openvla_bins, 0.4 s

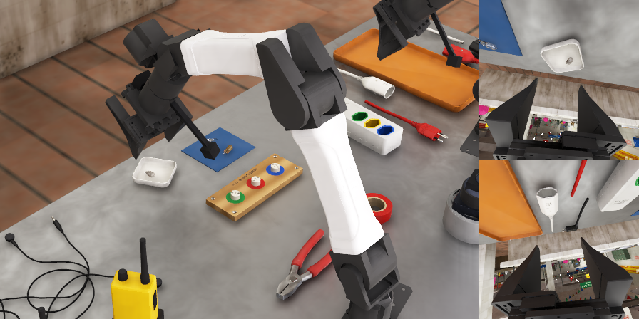R 312 -230 1653, -61 36 71, -54 47 -70, 75. L -157 -26 1445, -40 44 81, -71 42 -57, 75. Camera 1777, 3 -79 -61

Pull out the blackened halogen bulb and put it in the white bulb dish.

128 128 128 128 128 128 255 139 98 93 130 127 129 255
